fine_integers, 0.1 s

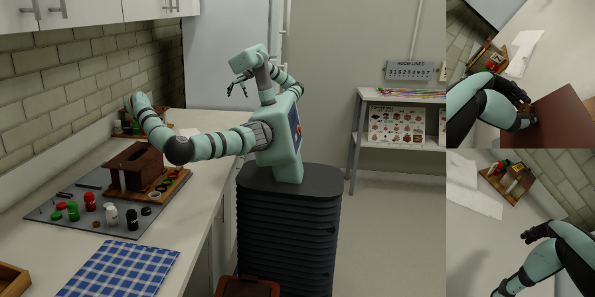R 327 -392 193, 0 0 -100, 100 0 0, 81, tips 13 -10 103, 18 89 104, 3 90 105. L 519 235 142, 0 1 -100, -31 95 1, 16, tips 15 -25 105, 21 -52 105, 5 -53 106. Base. Camera -150 1392 640, 28 -88 -38, -95 -30 -1
32681,-39231,19295,-22197,-22191,23,8060,1263,-1039,10329,1783,8900,10427,339,8963,10528,51948,23498,14194,-4926,30991,99,1563,1543,-2452,10491,2111,-5233,10548,481,-5319,10560,0,0,0

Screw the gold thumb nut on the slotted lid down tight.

32668,-39222,19301,-22190,-22185,4,8060,1258,-1031,10331,1785,8896,10429,337,8960,10529,51998,23540,14140,-11142,29361,120,1780,1543,-2352,10490,2111,-5433,10548,481,-5519,10560,0,4,1
